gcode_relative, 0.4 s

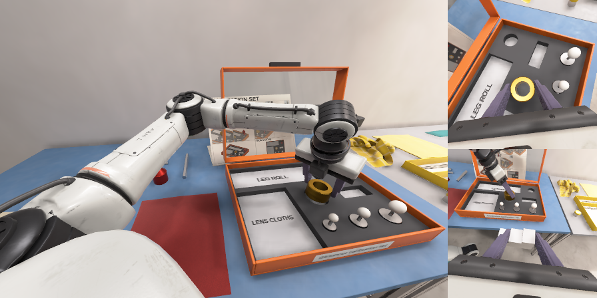R 432 -220 184, 49 54 -68, 74 -67 0, 67. L 580 94 77, 47 -5 -88, -10 -99 0, 65. Base. Head 45 30. Camera 135 64 398, 61 61 -50, 71 -71 0

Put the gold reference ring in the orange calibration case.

T1 G91 G1 X0.0 Y0.0 Z0.0 A0.0 B0.0 C0.0 S56.9
T2 G91 G1 X-2.0 Y-0.8 Z-1.6 A0.0 B0.0 C0.0 S55.1
